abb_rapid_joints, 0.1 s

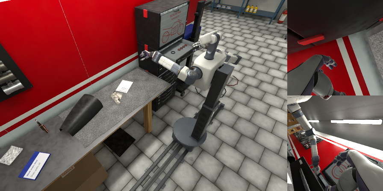R joints -49 56 51 114 -10 61 71, 376 -365 373, 65 66 -38, 0 50 86, 63, tips 15 8 124, 24 86 125, 6 86 125, -10 40 66, -21 39 60. L joints 102 6 -127 67 -147 52 -146, 799 86 291, 62 66 -42, -73 69 0, 75, tips 15 -2 125, 24 -92 125, 6 -91 125, -10 -40 67, -21 -39 60. Torso joints 790. Base. Camera -348 1173 1250, 51 -48 -71, -72 -70 -4
T_ROB_R: MoveAbsJ [-48.6,55.9,51.3,113.9,-10.3,61.2,70.9], vmax, fine, tool0;
T_ROB_R: g_MoveTo 63.2;
T_ROB_R: Set_thumb [14.7,7.6,124.1];
T_ROB_R: Set_index [24.2,85.9,125.2];
T_ROB_R: Set_middle [6.2,85.7,125.4];
T_ROB_R: Set_ring [-10.0,40.1,66.3];
T_ROB_R: Set_little [-21.3,39.2,59.6];
T_ROB_L: MoveAbsJ [102.0,6.2,-126.7,66.6,-146.7,52.2,-146.2], vmax, fine, tool0;
T_ROB_L: g_MoveTo 74.5;
T_ROB_L: Set_thumb [15.1,-2.1,124.5];
T_ROB_L: Set_index [23.9,-91.8,125.3];
T_ROB_L: Set_middle [5.8,-91.4,125.3];
T_ROB_L: Set_ring [-10.0,-40.1,66.6];
T_ROB_L: Set_little [-21.5,-39.1,60.0];
Set_torso [790.0];
Set_base [0.0,0.0,0.0];

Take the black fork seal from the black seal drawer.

T_ROB_R: MoveAbsJ [-48.9,65.6,51.8,110.8,-13.4,60.4,74.1], vmax, fine, tool0;
T_ROB_R: g_MoveTo 63.1;
T_ROB_R: Set_thumb [14.8,7.7,124.2];
T_ROB_R: Set_index [24.2,86.1,125.2];
T_ROB_R: Set_middle [6.2,85.9,125.4];
T_ROB_R: Set_ring [-10.1,40.1,65.9];
T_ROB_R: Set_little [-20.7,38.6,59.0];
T_ROB_L: MoveAbsJ [102.0,6.3,-126.8,66.6,-146.8,52.2,-146.2], vmax, fine, tool0;
T_ROB_L: g_MoveTo 74.2;
T_ROB_L: Set_thumb [15.1,-1.9,124.5];
T_ROB_L: Set_index [23.9,-92.0,125.3];
T_ROB_L: Set_middle [5.8,-91.8,125.4];
T_ROB_L: Set_ring [-10.0,-40.3,66.7];
T_ROB_L: Set_little [-21.3,-39.1,60.1];
